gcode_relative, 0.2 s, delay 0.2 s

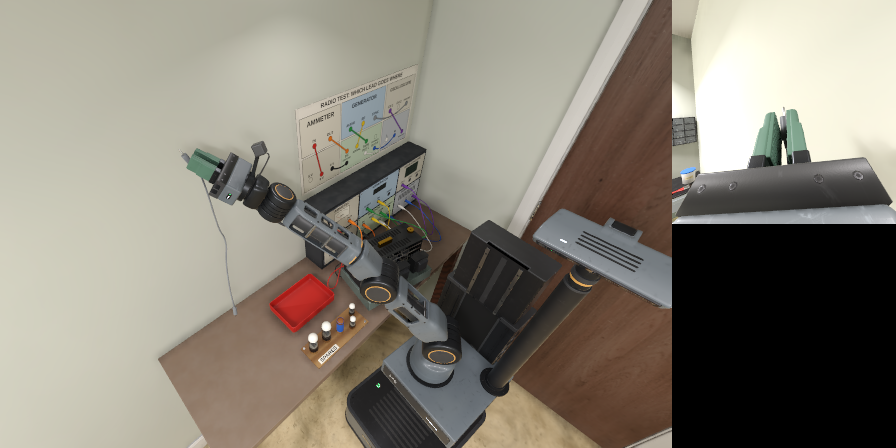R 489 -449 671, 64 -51 58, -67 -74 9, 10. Base. Camera 615 190 1039, -45 -58 -68, -80 60 1

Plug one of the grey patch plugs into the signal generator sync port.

G91 G1 X0.0 Y0.0 Z0.0 A0.0 B0.0 C0.0 S0.0
